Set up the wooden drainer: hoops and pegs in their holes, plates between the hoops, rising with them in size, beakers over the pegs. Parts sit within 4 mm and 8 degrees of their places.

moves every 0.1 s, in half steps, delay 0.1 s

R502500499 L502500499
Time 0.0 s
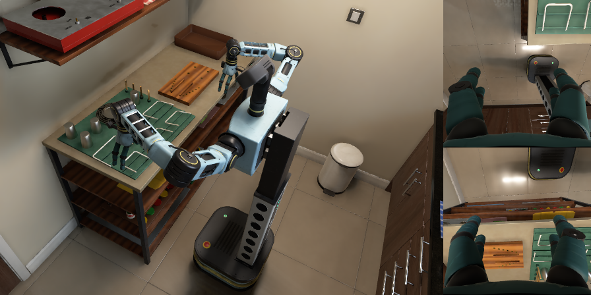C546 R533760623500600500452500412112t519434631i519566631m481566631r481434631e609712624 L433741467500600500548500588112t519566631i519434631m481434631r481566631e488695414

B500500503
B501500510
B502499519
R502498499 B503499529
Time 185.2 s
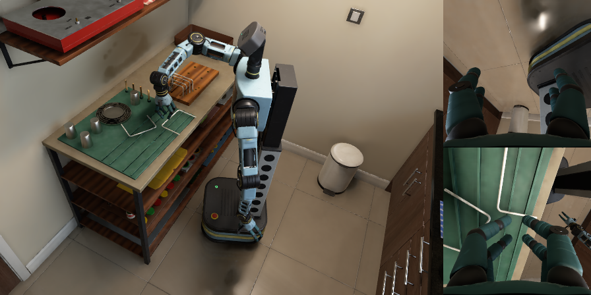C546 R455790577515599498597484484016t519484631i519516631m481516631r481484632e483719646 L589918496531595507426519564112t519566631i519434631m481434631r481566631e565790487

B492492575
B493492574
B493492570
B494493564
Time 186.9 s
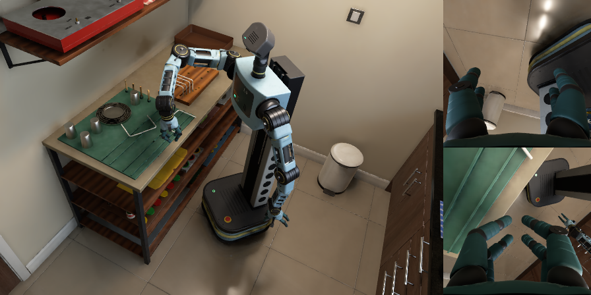C546 R463790545514599503595486529009t519487630i519512629m481512630r481489629e467719617 L621918515526595518408519534112t519566631i519434631m481434631r481566631e604790498

R462498528490452503500r500496502
R460498528490450505500t500499501
R460498528490450505500
R457498529490450505500
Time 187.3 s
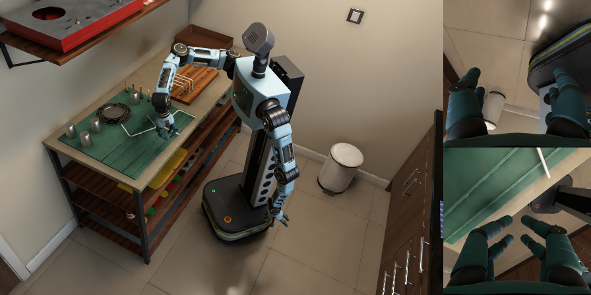C546 R457790549511599501583490555013t519485631i519514631m481514631r481486631e466720622 L621918515526595518408519534112t519566631i519434631m481434631r481566631e604790498

R459498530490450505500
R459498530490452505500
R459498530490452505500
R460498528490450505500
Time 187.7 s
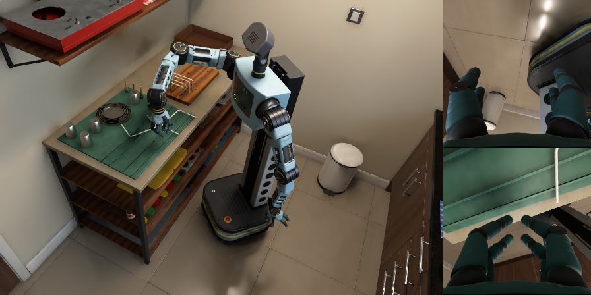C546 R450790554509600498564496577013t519485631i519514631m481514631r481486631e466721628 L621918515526595518408519534112t519566631i519434631m481434631r481566631e604790498

R457498529490450505500
R458498527490450505500
R457498529490452505500
R460498528490450505500
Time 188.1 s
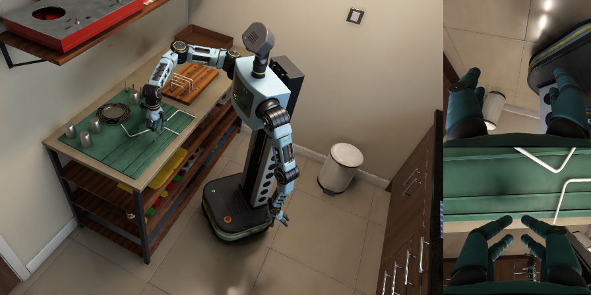C546 R443789558508599494540502592013t519485631i519514631m481514631r481486631e465723632 L621918515526595518408519534112t519566631i519434631m481434631r481566631e604790498

R459498530490450505500
R459498530492450505500
R459498530490452505500
R460498528490452505500
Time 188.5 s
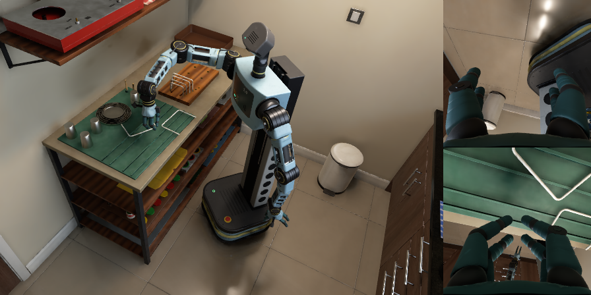C546 R436789562508599491516507599013t519485631i519514631m481514631r481486631e465724636 L621918515526595518408519534112t519566631i519434631m481434631r481566631e604790498

R458498527490450505500
R458498527490450505500
R460498528490450505500
R459498530490450505500
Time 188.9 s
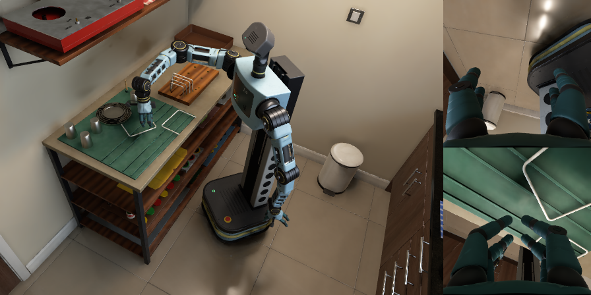C546 R429789567509599487484514598013t519485631i519514631m481514631r481486631e465726638 L621918515526595518408519534112t519566631i519434631m481434631r481566631e604790498

R459498530490450505500
R460498528490452505500
R461502526492454504500
R466510524492458504500
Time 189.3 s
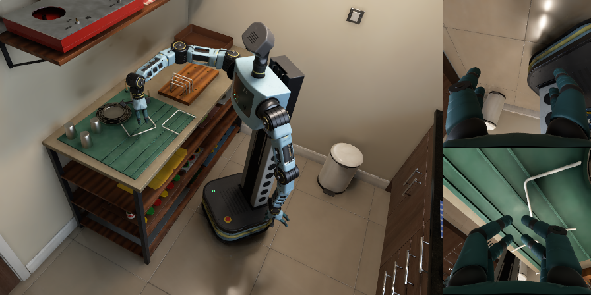C546 R422789571510598485460518590013t519485631i519514631m481514631r481486631e465728638 L621918515526595518408519534112t519566631i519434631m481434631r481566631e604790498

R477532517495470502500
R488552510497482503500
R496556505
R499550502499498502500
